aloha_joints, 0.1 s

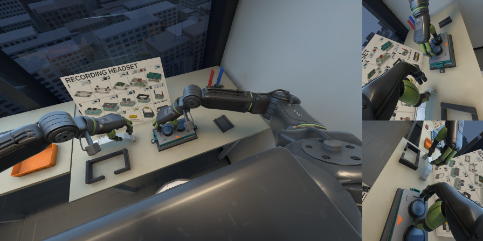R joints 50 44 -70 116 65 -57 -9, 383 -63 86, 1 -1 -100, 29 96 -1, 56, tips 15 11 124, 24 82 125, 6 82 125, -10 40 64, -22 40 57. L joints 71 57 -88 124 67 -47 10, 388 117 134, 0 0 -100, -50 86 0, 26, tips 15 -26 124, 24 -68 125, 6 -67 125, -10 -40 66, -21 -39 60. Torso joints 449. Base. Head -20 58. Camera 87 -23 623, 50 -18 -85, -34 -94 0
[1.240, 1.003, -1.544, 2.168, 1.166, -0.824, 0.182, 0.27, 0.015, -0.026, 0.124, 0.024, -0.068, 0.125, 0.006, -0.067, 0.125, -0.010, -0.040, 0.066, -0.021, -0.039, 0.060, 0.865, 0.767, -1.220, 2.020, 1.139, -0.994, -0.154, 0.58, 0.015, 0.011, 0.124, 0.024, 0.082, 0.125, 0.006, 0.082, 0.125, -0.010, 0.040, 0.064, -0.022, 0.040, 0.057, 0.449, 0.000, 0.000, 0.000, -0.347, 1.010]

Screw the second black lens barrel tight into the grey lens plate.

[1.239, 1.003, -1.545, 2.168, 1.166, -0.823, 0.182, 0.28, 0.015, -0.026, 0.124, 0.024, -0.068, 0.125, 0.006, -0.068, 0.125, -0.010, -0.040, 0.066, -0.021, -0.039, 0.060, 0.953, 0.712, -1.256, 1.856, 1.503, -1.074, -0.725, 0.58, 0.014, 0.011, 0.124, 0.024, 0.082, 0.125, 0.006, 0.082, 0.125, -0.010, 0.040, 0.066, -0.022, 0.040, 0.058, 0.449, 0.000, 0.000, 0.000, -0.346, 1.010]
